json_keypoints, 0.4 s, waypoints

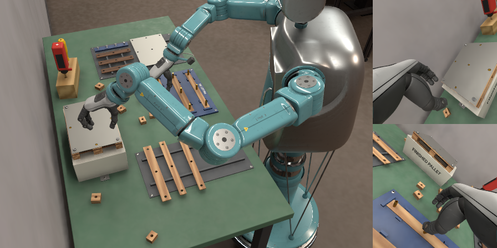R 540 -45 62, -4 6 -100, 86 50 -1, 51, tips 15 16 124, 21 83 126, 4 82 125. L 650 324 229, 5 1 -100, -100 -8 -5, 47, tips 15 -16 124, 21 -78 125, 4 -78 125. Base. Camera 315 1086 1016, 8 -71 -70, -99 -11 0
{"right": {"points": [545.7, -52.5, 182.1, 509.6, -62.9, 62.7, 571.3, -27.0, 62.3], "thumb": [14.8, 16.3, 124.3], "index": [20.8, 82.8, 125.6], "middle": [4.4, 82.5, 125.2]}, "left": {"points": [644.1, 323.2, 348.5, 617.2, 321.2, 226.9, 683.7, 326.4, 230.4], "thumb": [15.2, -16.0, 124.0], "index": [21.0, -77.5, 125.1], "middle": [4.2, -77.9, 124.8]}, "base": [0.0, 0.0, 0.000]}

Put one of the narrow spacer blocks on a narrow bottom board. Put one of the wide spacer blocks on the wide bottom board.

{"right": {"points": [569.7, 9.9, 179.4, 539.7, -2.2, 59.5, 594.4, 29.7, 59.4], "thumb": [14.9, 15.9, 124.4], "index": [20.8, 75.3, 125.6], "middle": [4.4, 74.8, 125.2]}, "left": {"points": [658.2, 374.7, 298.6, 629.1, 371.6, 177.5, 695.9, 378.9, 179.9], "thumb": [15.3, -15.7, 123.9], "index": [21.0, -77.7, 125.1], "middle": [4.3, -78.1, 124.8]}}
